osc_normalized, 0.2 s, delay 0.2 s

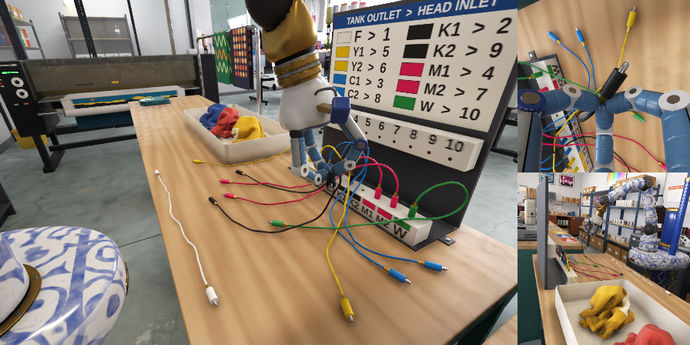R 545 -79 1011, 27 -20 -94, -66 68 -33, 1, tips 0 -13 132, 9 6 131, -1 2 132. Base. Camera 289 -338 1190, 41 80 -44, 88 -47 -3

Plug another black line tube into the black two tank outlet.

[0.285, 0.193, -0.087, 0.240, -0.210, 0.013, 1.00, 0.000, 0.000, 0.000, 0.000, 0.000, 0.000, 0.000, 0.000, 0.000, 0.000, 0.000, 0.000]
